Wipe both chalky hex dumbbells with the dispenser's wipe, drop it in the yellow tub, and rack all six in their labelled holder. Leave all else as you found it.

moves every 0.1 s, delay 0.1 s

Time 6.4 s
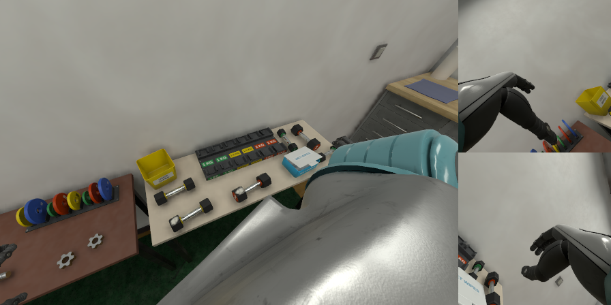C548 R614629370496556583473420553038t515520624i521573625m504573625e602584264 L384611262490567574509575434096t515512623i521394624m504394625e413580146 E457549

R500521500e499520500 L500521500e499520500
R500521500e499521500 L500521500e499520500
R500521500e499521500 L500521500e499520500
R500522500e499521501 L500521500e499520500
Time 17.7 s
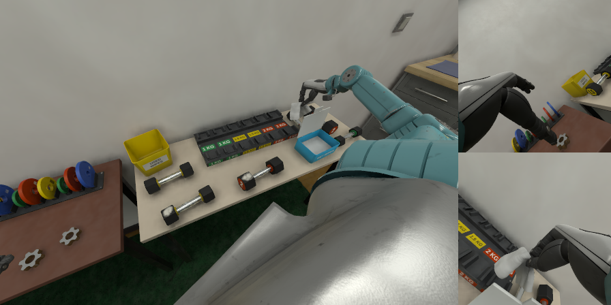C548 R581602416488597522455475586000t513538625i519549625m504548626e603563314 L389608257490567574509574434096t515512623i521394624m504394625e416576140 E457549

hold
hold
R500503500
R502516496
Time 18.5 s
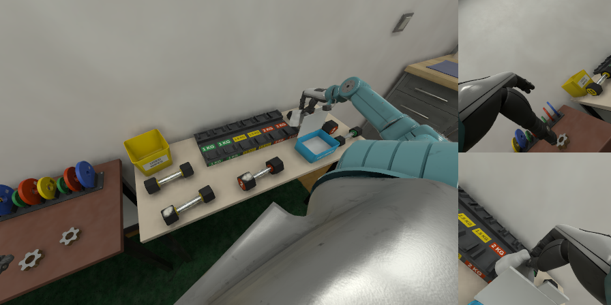C548 R584611408486596525455471585000t513538625i519549625m504548626e605571303 L389608256490567574509574434096t515512623i521394624m504394625e416576140 E457549

R528509448515500508500t503521492i500486494m501493496e498539436
R527517449516500509500t504525490i500484493m501492496e484544441
R524526454516500509500t504528488i499482492m501491495e473544453
R519531463515500508500t504531486i496482491m501490494
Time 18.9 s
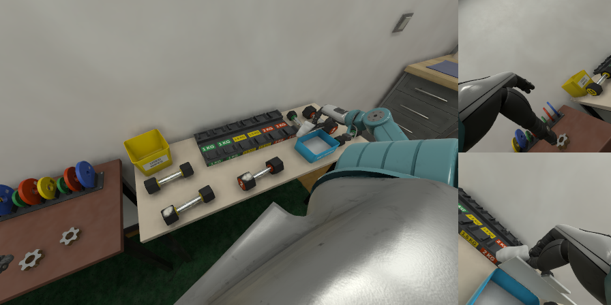C548 R595616389477587544460450577000t514538625i522548625m504547626e600588279 L389608257490567574509575434096t515512623i521394624m504394625e416576140 E457549

R514532473513500507500t505534484i497479490m501489494
R509528482510500505500t505537481i497478488m501488493
R505523489507500504500t504531486i497482491m502491495
R503517494505500502500t503524491i498487494m501494496
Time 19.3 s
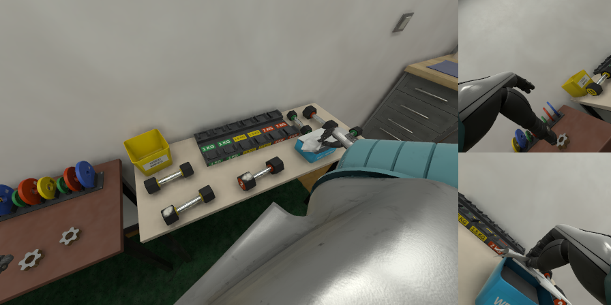C548 R600627378469575559466434567000t514538625i521547625m504547625e590598276 L389608256490567574509574434096t515512623i521394624m504394625e416576140 E457549

R502514496504500502500t503520493i498489495m501495497
R502511497503500502500
R501510497503500501500m501494497
R501507498t503521492i500486494
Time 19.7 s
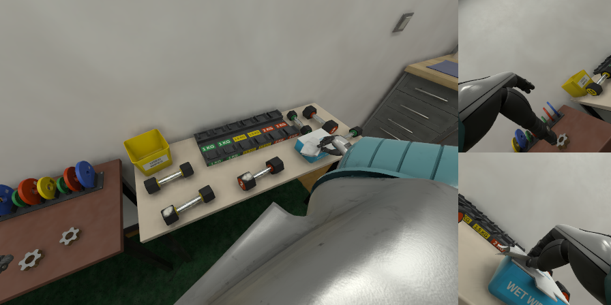C548 R601632377467570563468429562000t514539625i519549625m505548626e587600278 L389608256490567574509574434096t515512623i521394624m504394625e416576140 E457549

Rt504524491i500483493m500491496
Rt504527488i500481491m501490494
Rt504529487i497479490m501489494
Rt505532485i496477489m501487493
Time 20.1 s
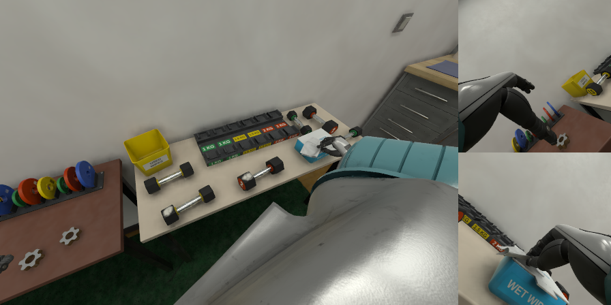C548 R601633377467569565468427561000t514540625i522550626m505549626e587600278 L389608257490567574509575434096t515512623i521394624m504394625e416576140 E457549

Rt505534482i496475487m499486492
hold
hold
hold
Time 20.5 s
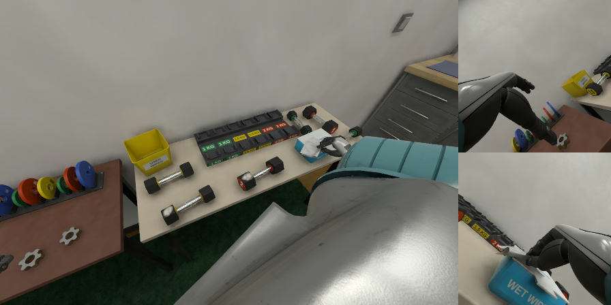C548 R601633377467569565468428561000t514541625i522550625m505549627e587600278 L389608257490567574509575434096t515512623i521394624m504394625e416576140 E457549

R500502500
R499489500
R497475498499499500500
R486467491500495500500t505532484i496478488
R473470482500491500500t503525489i497482491m500490494e506495475
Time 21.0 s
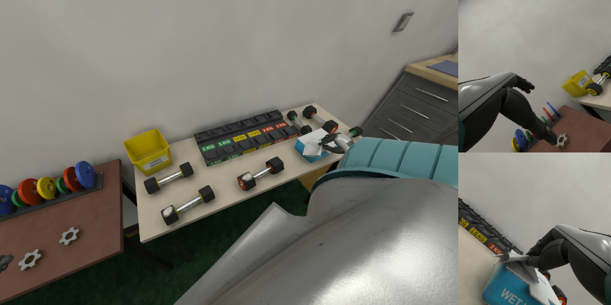C548 R599624375465570563466428561000t514540625i522549625m505549626e589599273 L389608256490567574509574434096t515512623i521394624m504394625e416576140 E457549

R462482476500488500500t503519493i497486494m500492496
R456493473500486500500t503522491i497484493m501491495
R453498471500485500500t504525489i496482492m502490495
R453499471500484500500t504529487i494482491m502489494
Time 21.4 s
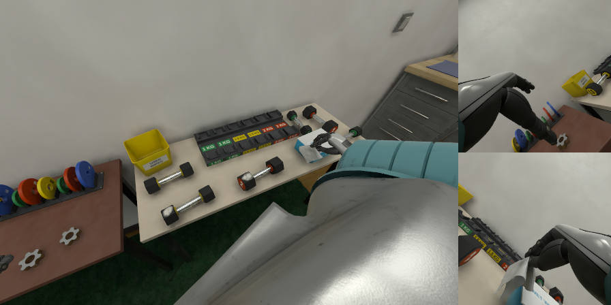C548 R581620364455570555455429554000t514540625i524548625m503548626e587599263 L389608256490567574509574434096t515512623i521394624m504394625e416576140 E457549

R454499471499484501500t505532485i494480490m502488493
R454499471499484501500t506535482i495478488m503488493e496498483
R453499471500485500500t506535482
R453499471500485500500
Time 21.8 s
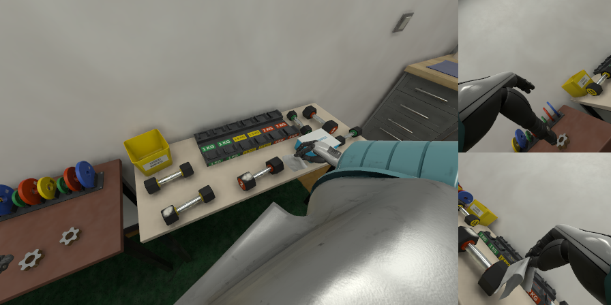C548 R561619351444570544444429543000t513540625i522549625m504548626e584599255 L389608257490567574509574434096t515512623i521394624m504394625e416576140 E457549

R453499471500484500500i496477487m501487492
R453500472500485500500
R454506475499486500500e496500493
R456512479499487500500e504497497
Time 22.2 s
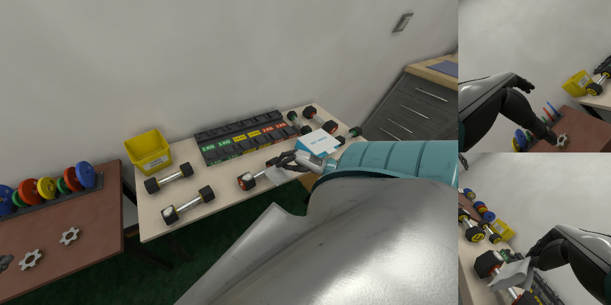C548 R541620339437571531436429531000t513541625i522549625m505549627e581600251 L389608257490567574509574434096t515512623i521394624m504394625e416576140 E457549

R467518489500491500500e509496503
R480521497e507498506
R491516500t506532484i496479489e503499505
Rt504525489i497483492m500489494
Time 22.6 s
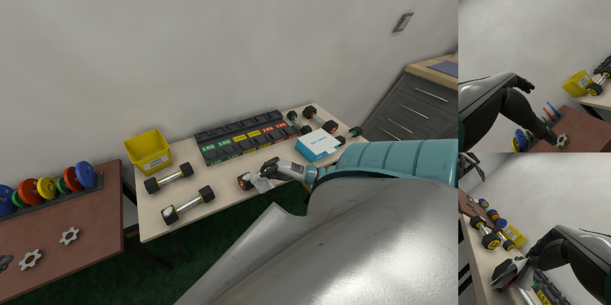C548 R531627336434571526434429526000t513540625i522548625m505549627e584599252 L389608256490567574509574434096t515512623i521394624m504394625e416576140 E457549

Rt503517494i498488495m500492496
hold
hold
hold
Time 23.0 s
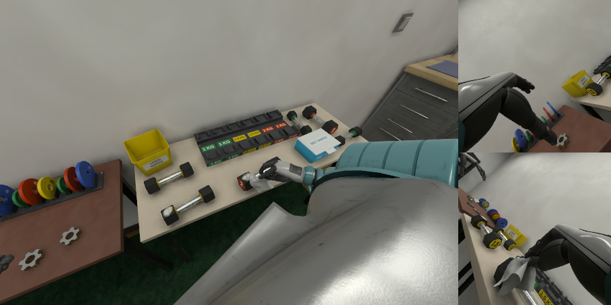C548 R531628336434571526434429526000t514540625i525547625m504549627e584599252 L389608257490567574509574434096t515512623i521394624m504394625e416576140 E457549

hold
Rt503518493
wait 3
Ri495491496
hold
hold
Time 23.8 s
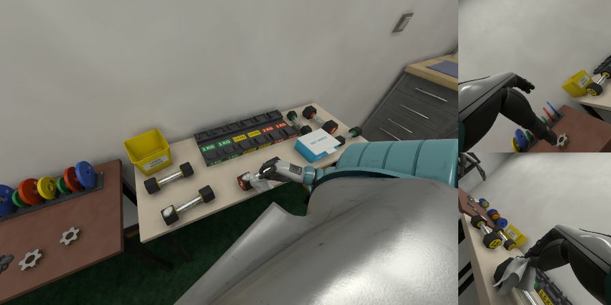C548 R531628336434571526434429526000t513540625i522548625m504549627e584599252 L389608257490567574509574434096t515512623i521394624m504394625e416576140 E457549

R492505504i497489495e503500506
R484511507e505501511
R477515510e506502517
R475517511e501505518
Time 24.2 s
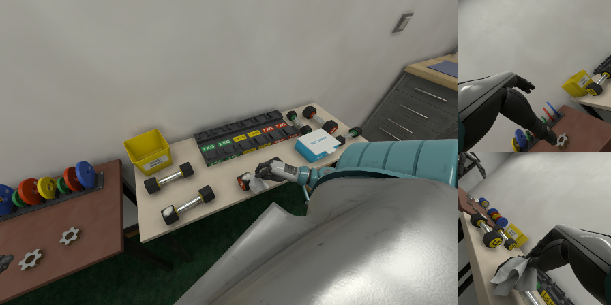C548 R525631339434571526434429526000t512539625i519549625m504549627e585599256 L389608256490567574509574434096t515512623i521394624m504394625e416576140 E457549

R478515509500500500500t505520493i500487494m501491495e495507515
R483510506t505523491i500484493m501490494e493506509
R484507498t505520493i500486494m501491495e497502503
R486507494t505523491i499484493m501489494e499500499
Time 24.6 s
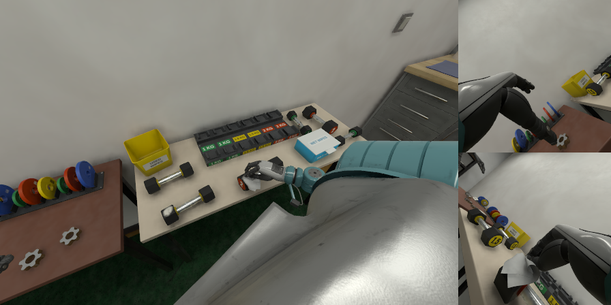C548 R517634342434570526435429526000t513541624i522549625m504551627e584601261 L389608257490567574509575434096t515512623i521394624m504394625e416576140 E457549

R503507502t505525489i497482491m501488493
R519506511t505528487i496481490m501486492
R507506504t506530485i496478489m500485492
R487505492t507533483i496476487m500483491
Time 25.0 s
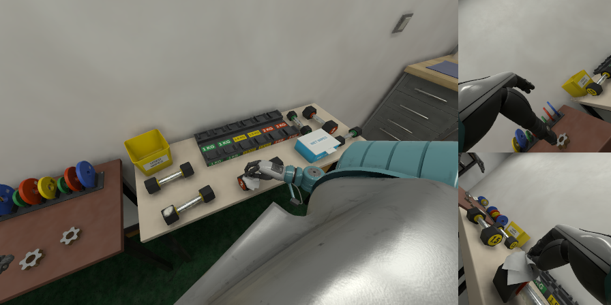C548 R519635343434570526435429526000t512543624i522549625m502551627e585600262 L389608257490567574509575434096t515512623i521394624m504394625e416576140 E457549

R495505496
R514504507m503484491
R506504503
R488504492
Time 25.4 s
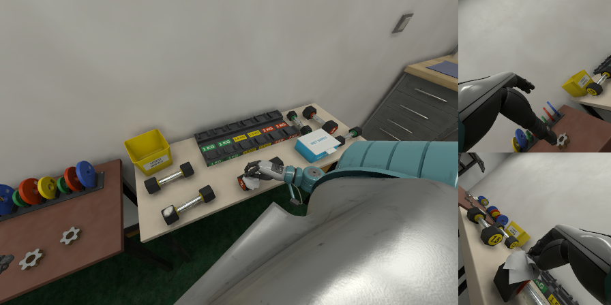C548 R519635343434570526435429526000t512543624i522549625m504552628e584601261 L389608257490567574509575434096t515512623i521394624m504394625e416576140 E457549

R496504496e500500499
R516504509e506498508
R521504512e506498510
hold
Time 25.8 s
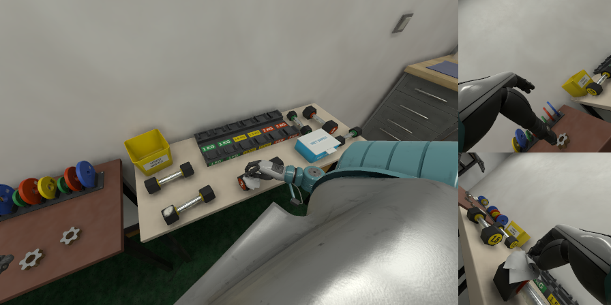C548 R521635344434570526435429526000t512544624i522549625m504552628e586600263 L389608257490567574509575434096t515512623i521394624m504394625e416576140 E457549

R503504501
hold
hold
hold
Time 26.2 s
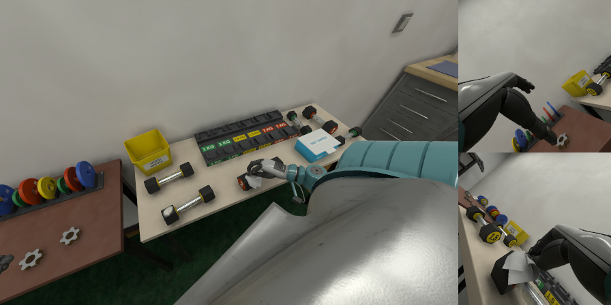C548 R522635344434570526435429526000t512544624i522549625m504552628e586600263 L389608257490567574509575434096t515512623i521394624m504394625e416576140 E457549

hold
R501488500
R498474498
R484468489500498500500t506528486i496478489m501484491
R470474478500495500500t505521491i497482492m501487493
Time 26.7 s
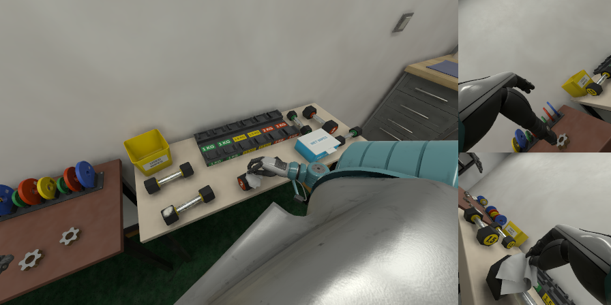C548 R521628343434571526434430526000t512543624i522549625m504552628e589598261 L389608256490567574509574434096t515512623i521394624m504394625e416576140 E457549

R459483472500494501500t504514495i497487495m501489495e503497495
R455492470500494501500m500489494
R454496469500494500500t506517494i499486494
R453497469500494500500t508520492i501483493m501486492
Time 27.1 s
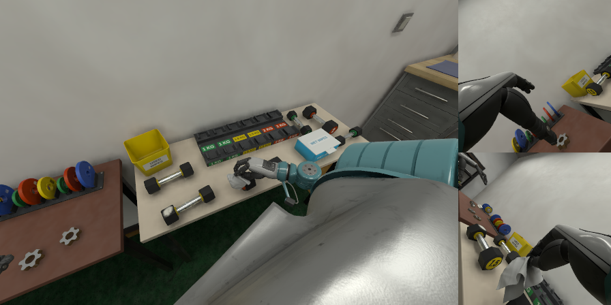C548 R504622332432571520432429521000t509543624i518550625m503553629e589597260 L389608256490567574509574434096t515512623i521394624m504394625e416576140 E457549

R453497468500493501500t509523490i501481491m503485492
R454497468500493501500t509526488i501479490m503484491
R454497469500493500500t509530485i499477488m502483490
R454498469500494500500t508532483i497476487m500481489
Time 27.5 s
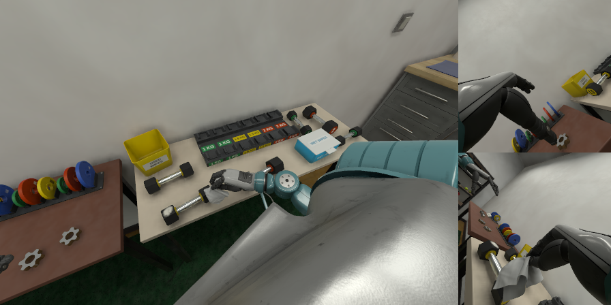C548 R484621318430570514431429514000t511542624i521549625m506553629e584601262 L389608256490567574509574434096t515512623i521394624m504394625e416576140 E457549

R454504472500494500500
R456510476500495500500e477514511
R466518485500496500500e483510514
R479521493e488506511
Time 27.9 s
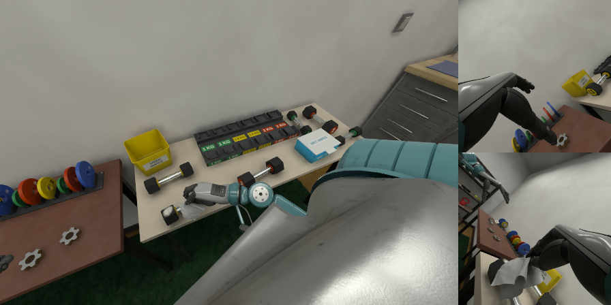C548 R465623307430570509430429509000t510543624i521548625m503553628e575607265 L389608257490567574509574434096t515512623i521394624m504394625e416576140 E457549

R491515498
Rt508526488i497481490m502484491
Rt507518493i498486494m501487493
Rt506515495i498488495m502488494
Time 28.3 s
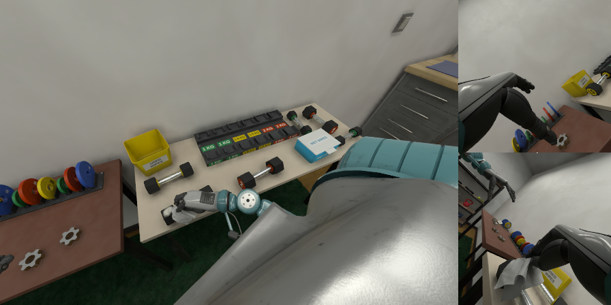C548 R461629306429570508430429508000t510543624i522548625m502552628e573608266 L389608257490567574509574434096t515512623i521394624m504394625e416576140 E457549

Ri498489495m503489494
hold
hold
hold
